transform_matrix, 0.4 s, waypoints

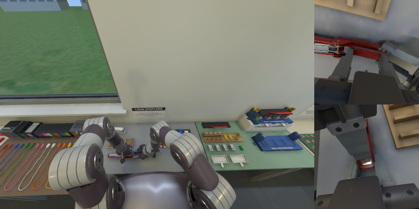R 338 165 19, 1 74 -68, 100 -1 1, 33. L 332 213 42, 0 -13 -99, 6 -99 13, 56. Base. Camera 23 -1 893, 71 -2 -70, -3 -100 0
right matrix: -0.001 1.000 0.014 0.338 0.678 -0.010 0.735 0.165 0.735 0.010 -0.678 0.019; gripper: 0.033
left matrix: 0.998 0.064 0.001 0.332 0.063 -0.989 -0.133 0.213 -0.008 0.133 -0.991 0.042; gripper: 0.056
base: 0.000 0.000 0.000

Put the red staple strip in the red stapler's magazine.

right matrix: -0.009 1.000 0.015 0.337 0.683 -0.005 0.731 0.165 0.731 0.017 -0.682 0.016; gripper: 0.000
left matrix: 0.997 0.071 0.005 0.331 0.071 -0.989 -0.128 0.213 -0.004 0.128 -0.992 0.041; gripper: 0.071
